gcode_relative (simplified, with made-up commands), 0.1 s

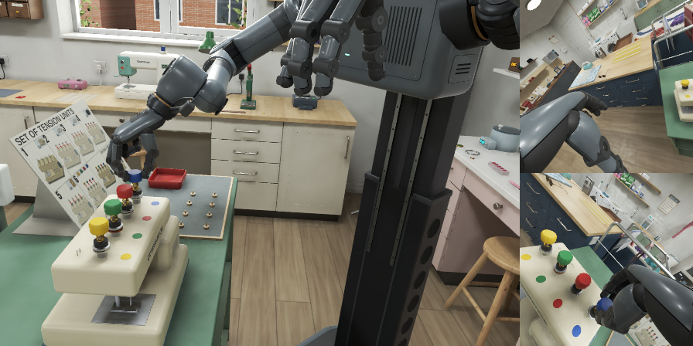R 577 -224 256, 0 1 -100, 93 -37 0, 22, tips 18 28 123, 25 66 125, 6 67 124, -14 43 56. L 551 258 540, 0 0 -100, -100 0 0, 96, tips 17 13 122, 29 -106 123, 6 -107 125, -18 -107 121. Camera 858 514 597, -59 -70 -40, -78 62 6

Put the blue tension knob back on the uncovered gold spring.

T1 G91 G1 X-0.8 Y0.8 Z1.3 A0.0 B0.0 C0.0 S7.1
